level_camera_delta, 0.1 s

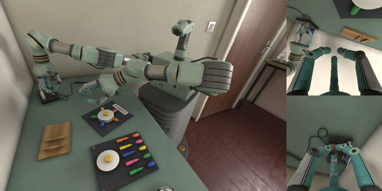R -433 416 593, 1 100 -2, -95 0 -31, 5, tips 0 -9 146, 9 6 146, -11 6 146. L -210 347 466, -85 50 -16, 50 69 -52, 20, tips 0 18 146, 16 -9 146, -15 -9 147. Base. Camera 1324, 5 57 82, 100 -10 0

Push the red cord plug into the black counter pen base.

R501509500500500500515t500523485i471483477m529484477 L500500500500500500501t500500500i500500500m500501500 B500500500
